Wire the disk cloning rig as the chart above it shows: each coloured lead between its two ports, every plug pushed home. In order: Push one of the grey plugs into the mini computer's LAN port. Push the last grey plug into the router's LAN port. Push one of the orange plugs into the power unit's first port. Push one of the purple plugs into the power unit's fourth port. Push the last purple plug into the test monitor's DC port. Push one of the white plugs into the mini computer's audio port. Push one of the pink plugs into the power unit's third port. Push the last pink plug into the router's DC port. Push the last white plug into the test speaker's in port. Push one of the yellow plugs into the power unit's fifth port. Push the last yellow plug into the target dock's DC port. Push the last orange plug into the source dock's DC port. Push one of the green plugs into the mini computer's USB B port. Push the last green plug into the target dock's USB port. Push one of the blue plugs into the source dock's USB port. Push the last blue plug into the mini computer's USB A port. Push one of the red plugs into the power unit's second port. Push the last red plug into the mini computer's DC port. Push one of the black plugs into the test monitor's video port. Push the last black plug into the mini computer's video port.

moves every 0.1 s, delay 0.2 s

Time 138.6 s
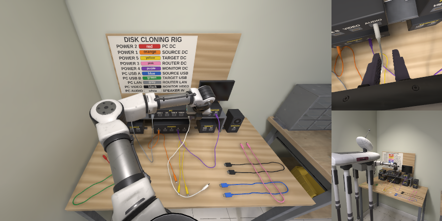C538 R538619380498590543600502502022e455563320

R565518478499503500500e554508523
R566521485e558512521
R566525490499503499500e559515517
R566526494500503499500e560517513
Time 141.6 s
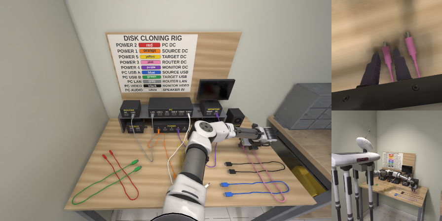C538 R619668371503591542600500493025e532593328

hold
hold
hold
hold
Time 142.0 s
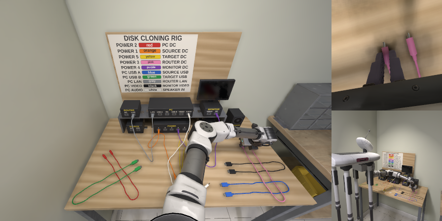C538 R619668371502591542600500494011e532593328

hold
R501492499e499492501
R501481497e496486502
R501465495501501500500e495479504
R501454492501502500500e492474504
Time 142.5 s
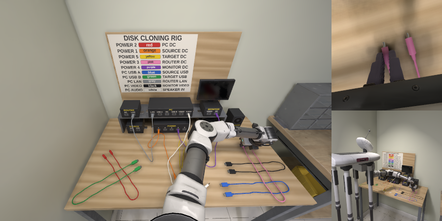C538 R619666371502591542600500494010e532592328

R503444490503505500500
R505437488505509499500
R505439486508512499500e485467503
R505441486509515499500e485463501
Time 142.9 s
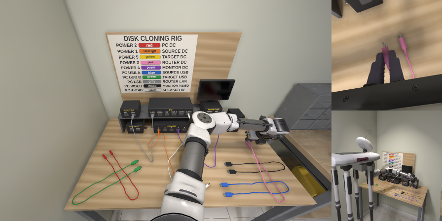C538 R620648367505589545599500489010e529583330

R506444485510516498500e485465500
R507446485511517497500e482471500
R507446485511518496500e480474500
R507447485511518495500e478475499
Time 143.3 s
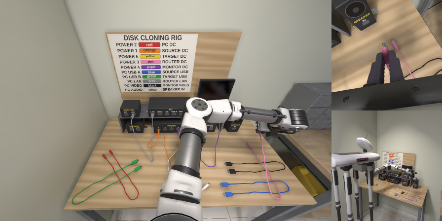C538 R623624362517583553595500469010e523568331

R507447485511518494500e478475498
R507447485510518494500e479477497
R508447484510518493500e478481497
R508447484509518492500e478484497
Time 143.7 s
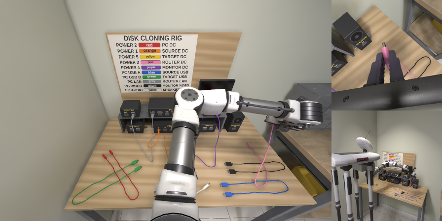C538 R626603356537572559584500446010e515558330

R508447485509518492500e479497501
R507446486508518492500e481507504
R507446486508518491500e484507503
R507446487507518490500e483502501
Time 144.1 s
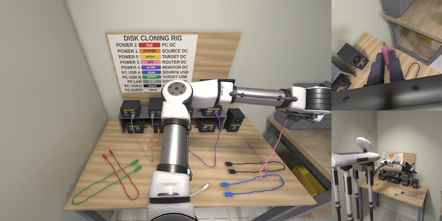C538 R629581349558560555568500427010e506552329

R507446487507518489500e485500500
R506445487506517489500e487501500
R506445488505517489500e491501500
R505444489504517489500e495503501
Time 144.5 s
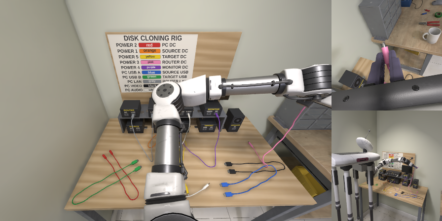C538 R632559344577547543548500412010e499554330

R505441490504516490500e501500500
R505440490503514491500e507497499
R505444492502510493500e511491497
R503451494501506496500
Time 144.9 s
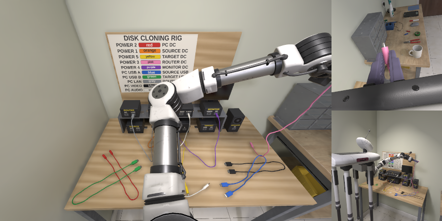C538 R634536339591533526527500404010e497554330

R502457495501503498500
R502460496
R502461497500500499500
R501462498e519490494
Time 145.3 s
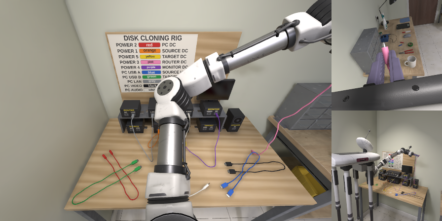C538 R635519337594529519520500402010e502549329

R500468499e518493495
R500475500e517496496
R500485500e510498498
Re504500500
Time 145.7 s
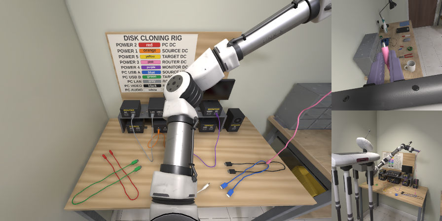C538 R636503336594528519520500402010e509544326

hold
hold
hold
hold
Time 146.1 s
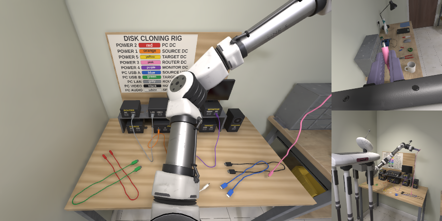C538 R636501336594528519520500402010e512544325

hold
R493500500
R484500500
R467500501
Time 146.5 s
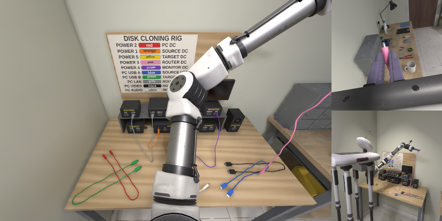C538 R636501336594528519520500402010e512544326

R452500501e461509506
R436500501e449513505
R425500500e443516503
R419500500e443521501
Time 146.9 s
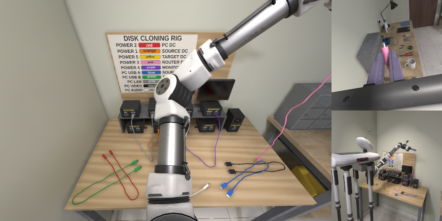C538 R624501337594527519520500402010e502547327

R419500500e444521497
R419501500e448522494
R419500501e450522491
R418500501e454523489
